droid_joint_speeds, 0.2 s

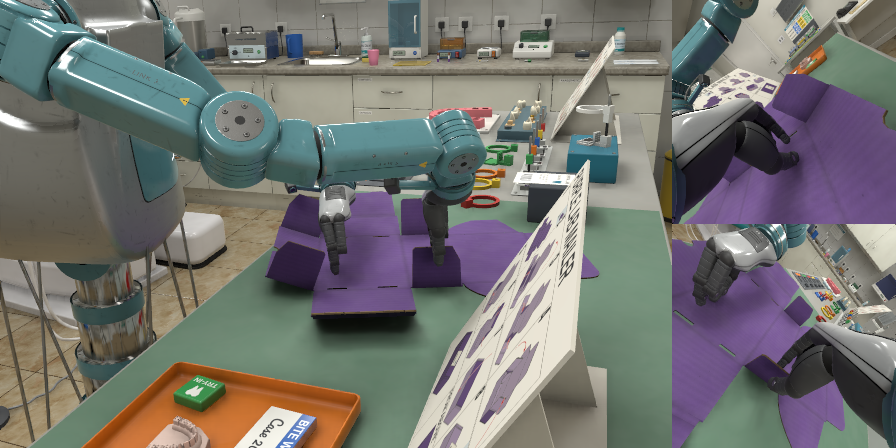R joints 65 12 -46 40 80 -77 -77, 582 -115 904, 2 0 -100, 3 100 0, 9, tips 15 28 125, 16 62 126, 7 43 74. L joints 34 14 -49 85 73 -54 -53, 419 -60 862, 3 -34 -94, -7 94 -34, 8, tips 15 -31 123, 15 -64 125, 6 -44 74. Torso joints 360. Base. Camera 468 -1057 1300, -4 94 -34, 100 3 -5

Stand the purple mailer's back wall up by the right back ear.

[0.00, -0.03, 0.00, -0.05, -0.01, 0.02, -0.02, 0.97, 0.000, 0.013, -0.001, 0.000, -0.014, -0.001, 0.000, 0.000, 0.000, 0.00, -0.01, 0.00, -0.02, 0.00, 0.01, -0.01, 0.89, 0.000, 0.000, 0.000, 0.000, 0.000, 0.000, 0.000, 0.000, 0.000, -0.001, 0.000, 0.000, 0.00]
